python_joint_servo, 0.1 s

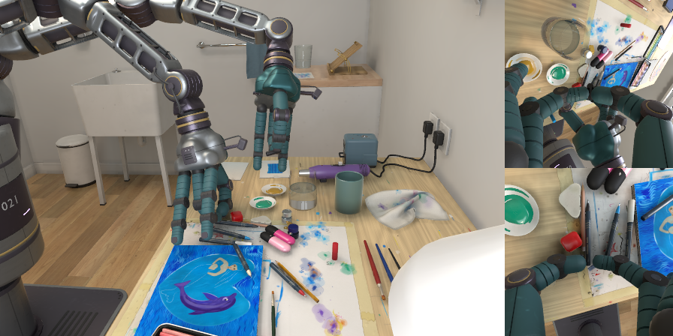R joints -59 84 -65 93 54 38 83, 762 -18 15, 25 -22 -94, -15 -97 19, 11, tips 0 -20 206, 37 165 206, 0 19 211, -37 164 206. L joints 16 64 24 49 -4 70 99, 899 93 161, 0 -61 -79, 21 -77 60, 3, tips 0 19 209, 37 -124 232, 0 -12 212, -37 -124 232. Torso joints 22. Camera 971 -868 514, -13 91 -38, 99 12 -4
right.servo_j([-1.032, 1.462, -1.137, 1.630, 0.937, 0.663, 1.453])
right.gripper.move(0.011)
right.move_thumb(0.000, -0.020, 0.206)
right.move_index(0.037, 0.165, 0.206)
right.move_middle(0.000, 0.019, 0.211)
right.move_ring(-0.037, 0.164, 0.206)
left.servo_j([0.273, 1.119, 0.424, 0.863, -0.074, 1.219, 1.731])
left.gripper.move(0.003)
left.move_thumb(0.000, 0.019, 0.209)
left.move_index(0.037, -0.124, 0.232)
left.move_middle(0.000, -0.012, 0.212)
left.move_ring(-0.037, -0.124, 0.232)
torso.move(0.022)

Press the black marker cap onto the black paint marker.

right.servo_j([-1.039, 1.483, -1.145, 1.622, 0.923, 0.674, 1.473])
right.gripper.move(0.014)
right.move_thumb(0.000, -0.022, 0.208)
right.move_index(0.037, 0.164, 0.206)
left.servo_j([0.272, 1.120, 0.423, 0.860, -0.074, 1.221, 1.731])
left.gripper.move(0.000)
left.move_thumb(0.000, 0.011, 0.203)
left.move_middle(0.000, -0.001, 0.205)
